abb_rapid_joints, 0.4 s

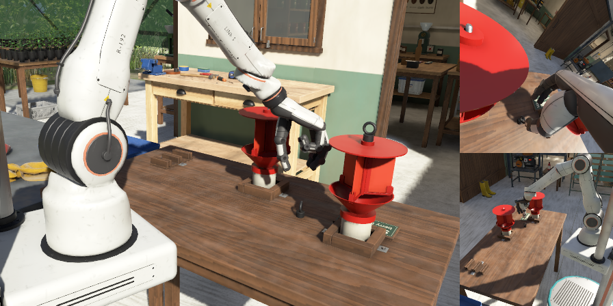R joints -10 15 115 -65 33 71, 658 32 1009, 2 -6 -100, 91 -41 5, 51, tips 22 30 177, 33 103 178, 9 102 178, -14 57 94, -31 56 85. Torso joints 577. Base. Camera -193 -709 1392, 60 74 -31, 78 -62 4
MoveAbsJ [-10.2,14.9,115.2,-64.7,32.5,71.3], vmax, fine, tool0;
g_MoveTo 51.3;
Set_thumb [21.6,29.8,176.8];
Set_index [33.4,102.6,178.2];
Set_middle [8.8,102.2,178.0];
Set_ring [-13.7,57.1,93.9];
Set_little [-30.5,55.5,84.7];
Set_torso [577.0];
Set_base [0.0,0.0,0.0];

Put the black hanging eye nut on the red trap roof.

MoveAbsJ [-7.3,19.1,119.3,-80.8,23.7,88.1], vmax, fine, tool0;
g_MoveTo 44.2;
Set_thumb [21.6,32.3,175.9];
Set_index [33.5,99.9,178.2];
Set_middle [8.8,99.2,177.5];
Set_ring [-13.8,57.0,93.5];
Set_little [-30.0,55.8,84.2];
Set_base [0.1,0.0,0.0];
